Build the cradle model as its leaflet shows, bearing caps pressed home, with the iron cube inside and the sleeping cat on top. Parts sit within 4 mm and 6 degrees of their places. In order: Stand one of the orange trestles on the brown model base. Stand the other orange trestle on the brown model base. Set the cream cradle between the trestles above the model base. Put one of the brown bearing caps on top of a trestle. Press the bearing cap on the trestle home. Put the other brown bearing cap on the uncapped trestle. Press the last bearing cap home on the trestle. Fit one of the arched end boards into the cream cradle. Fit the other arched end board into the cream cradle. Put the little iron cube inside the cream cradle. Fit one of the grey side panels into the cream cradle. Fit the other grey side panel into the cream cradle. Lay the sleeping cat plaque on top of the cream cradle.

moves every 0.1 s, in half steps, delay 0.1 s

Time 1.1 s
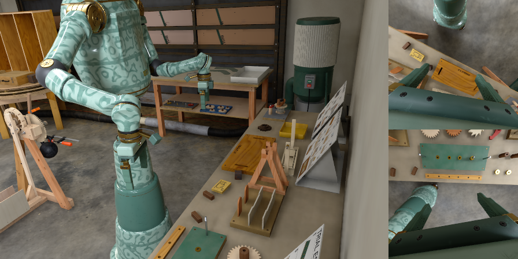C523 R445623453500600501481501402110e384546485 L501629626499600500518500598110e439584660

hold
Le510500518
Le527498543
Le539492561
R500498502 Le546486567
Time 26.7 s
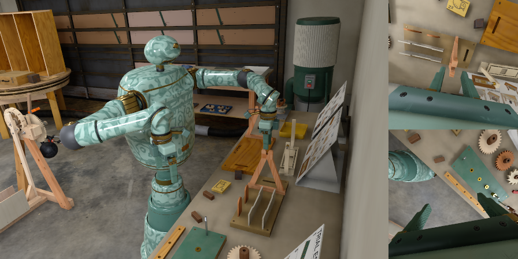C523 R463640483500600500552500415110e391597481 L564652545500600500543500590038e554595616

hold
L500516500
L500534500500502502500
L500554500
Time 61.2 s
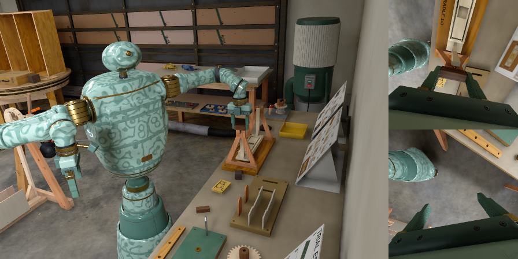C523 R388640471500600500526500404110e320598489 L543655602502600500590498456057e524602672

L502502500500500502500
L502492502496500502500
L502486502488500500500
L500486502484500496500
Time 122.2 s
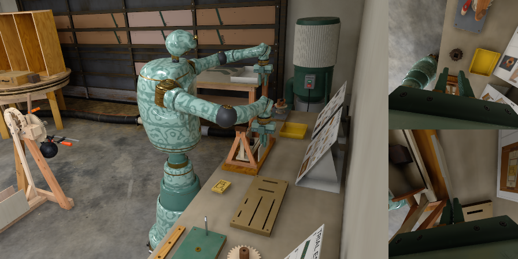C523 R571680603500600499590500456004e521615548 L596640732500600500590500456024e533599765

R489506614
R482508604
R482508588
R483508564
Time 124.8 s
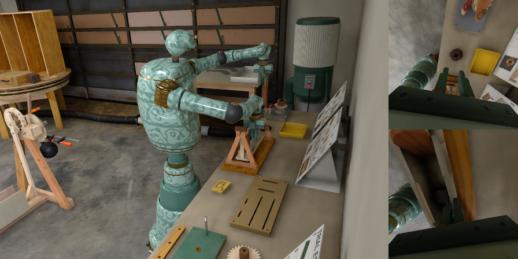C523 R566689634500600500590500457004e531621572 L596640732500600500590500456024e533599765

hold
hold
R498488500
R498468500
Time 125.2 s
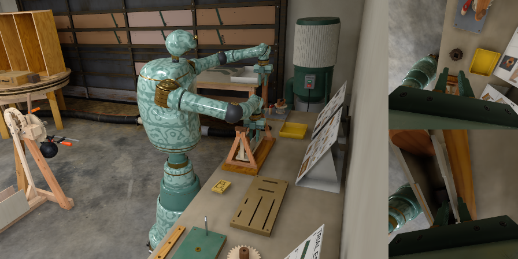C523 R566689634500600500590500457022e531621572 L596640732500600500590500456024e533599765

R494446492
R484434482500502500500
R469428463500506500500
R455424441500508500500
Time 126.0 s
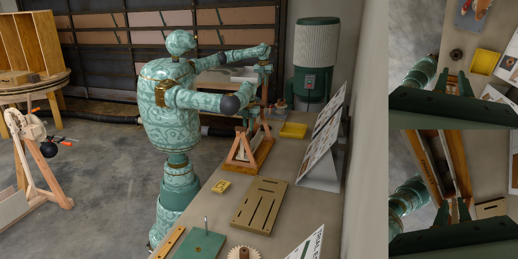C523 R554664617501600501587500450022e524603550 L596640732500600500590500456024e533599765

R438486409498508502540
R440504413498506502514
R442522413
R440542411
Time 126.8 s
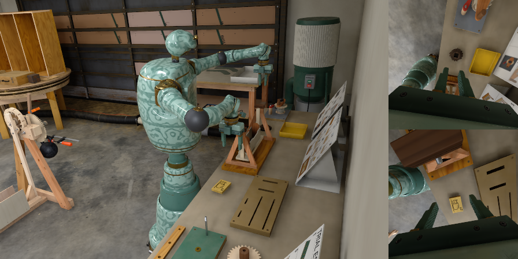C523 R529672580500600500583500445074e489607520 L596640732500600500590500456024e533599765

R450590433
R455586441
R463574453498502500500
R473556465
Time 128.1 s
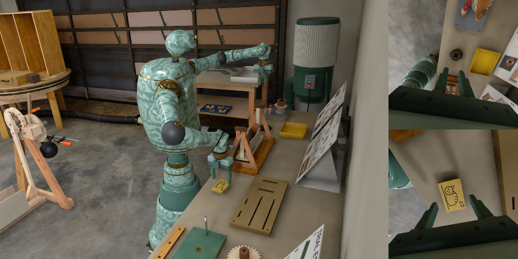C523 R514704562500600500583500444074e470616515 L596640732500600500590500456024e533599765

R500534500
R498514500500500500460
R498504500500500500460
R498500500500500500460
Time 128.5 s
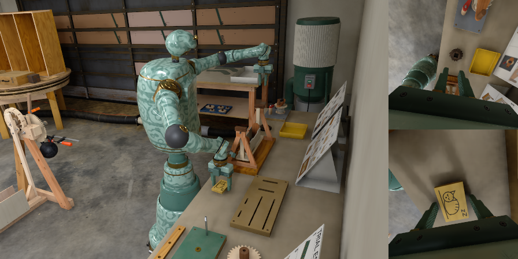C523 R514712562500600500583500444066e472619516 L596640732500600500590500456024e533599765

R500500500500500500490
R500500500500500500490
R500500500500500500490
R500496500
R500480500
R500462500
R510462504
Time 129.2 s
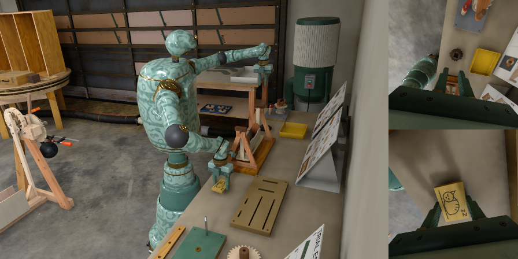C523 R514711562500600500583500444057e471619516 L596640732500600500590500456024e533599765

R526468507500496500500
R554460515
R577450524500498500500
R593442530500498500500
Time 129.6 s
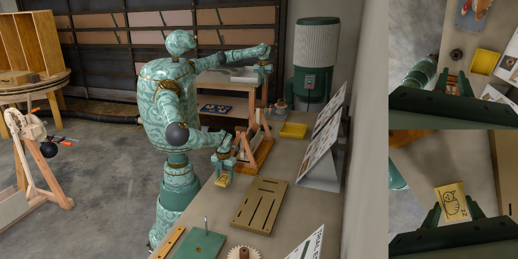C523 R520703563500600500584500445057e474617516 L596640732500600500590500456024e533599765

R601438534e583484526
R605434538500498498500
R603434542500498498500
R597436548
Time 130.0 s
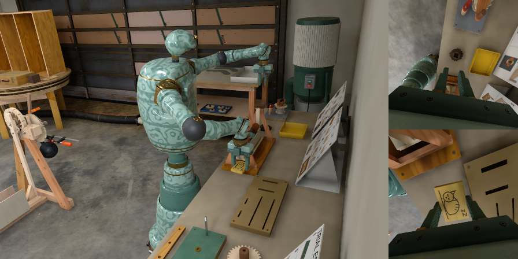C523 R541690570500600500584500446057e491614522 L596640732500600500590500456024e533599765

R593436556500498500500
R580440568
R566444582500498498500
R544454599500498498500
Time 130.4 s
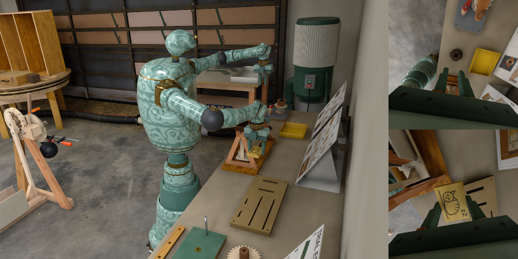C523 R561677582499600500585501447057e509609533 L596640732500600500590500456024e533599765

R527466611500496498500
R511478620
R499486624502498500500
R489500624502498500500
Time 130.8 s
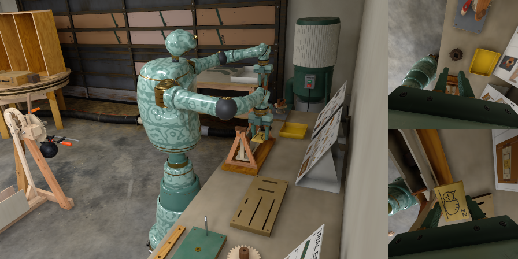C523 R567669605500600499586500449057e523605549 L596640732500600500590500456024e533599765

R483514618502498500500
R479528609502496500500
R478534595500494498500
R482534568500490498500
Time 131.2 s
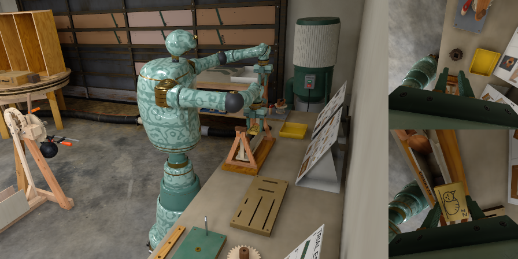C523 R565672630499600500587500451057e531606566 L596640732500600500590500456024e533599765

R487528540502488500500
R492516518
hold
hold
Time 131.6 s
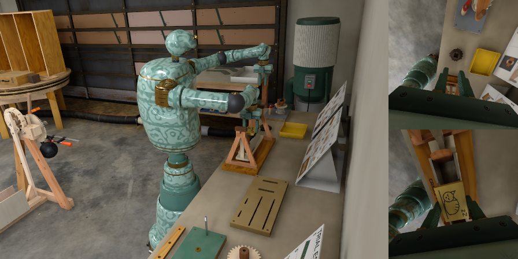C523 R562678640500600500590500457057e533610574 L596640732500600500590500456024e533599765

hold
hold
R500506498
R500514496
R498516496
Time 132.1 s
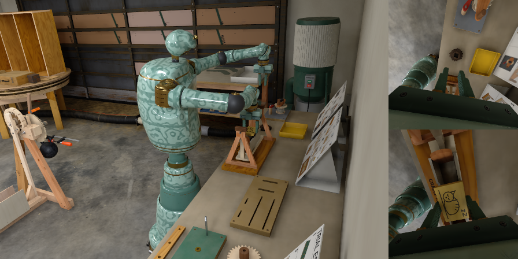C523 R562679640500600500590500457057e533611574 L596640732500600500590500456024e533599765

R498516498
R498516500
R500516500
R500510500
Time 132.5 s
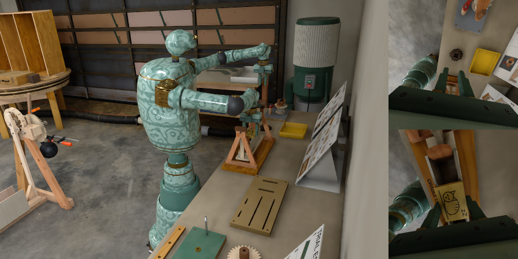C523 R562682640500600500590500457057e533613574 L596640732500600500590500456024e533599765

hold
hold
hold
hold
R500500500500500500515
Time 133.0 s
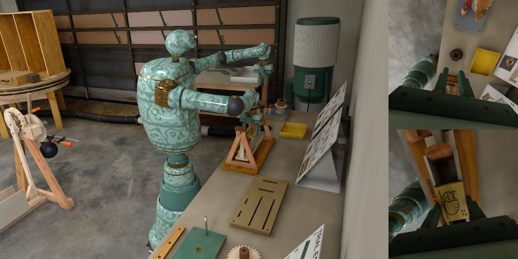C523 R562683640500600500590500457057e533614575 L596640732500600500590500456024e533599765

hold
hold
hold
R498496500
R498478500
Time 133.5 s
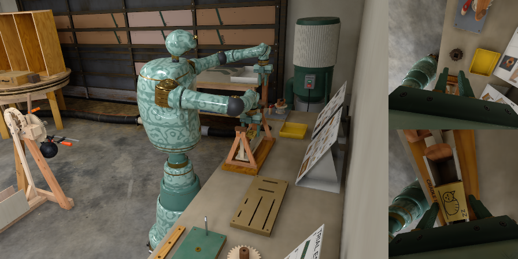C523 R562683640500600500590500457072e533614575 L596640732500600500590500456024e533599765

R498452500
R498420500
R496398502
R488388504
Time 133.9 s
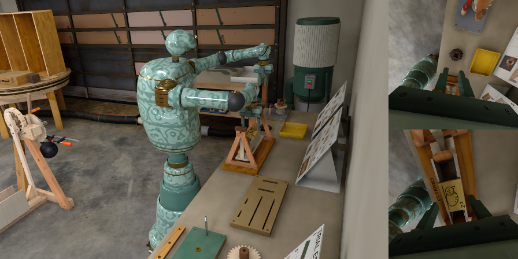C523 R562671640500600500590500456072e533608574 L596640732500600500590500456024e533599765

R482392508
R482414508
R488442506
R492470502
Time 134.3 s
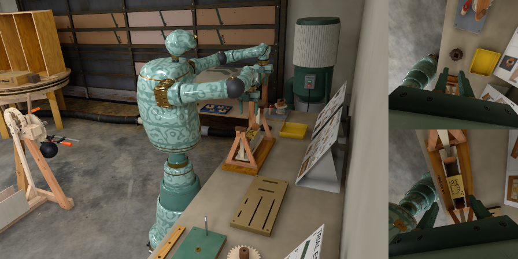C523 R559651641500600500590500456072e533593573 L596640732500600500590500456024e533599765

hold
hold
R500500500
hold
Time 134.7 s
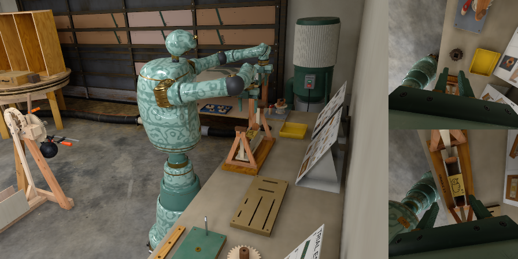C523 R558649641500600500590500456072e533590573 L596640732500600500590500456024e533599765

hold
hold
hold
hold
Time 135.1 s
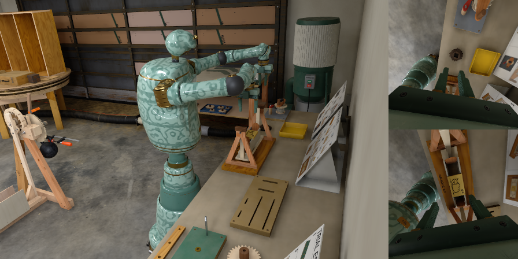C523 R558649641500600500590500456072e533590574 L596640732500600500590500456024e533599765

hold
hold
hold
hold
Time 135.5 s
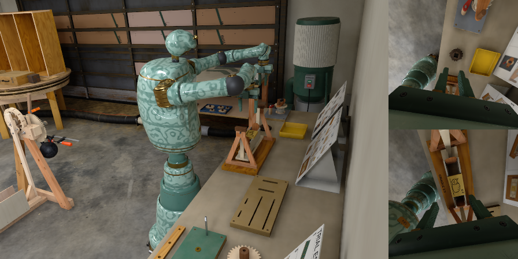C523 R558649641500600500590500456072e533590574 L596640732500600500590500456024e533599765

done
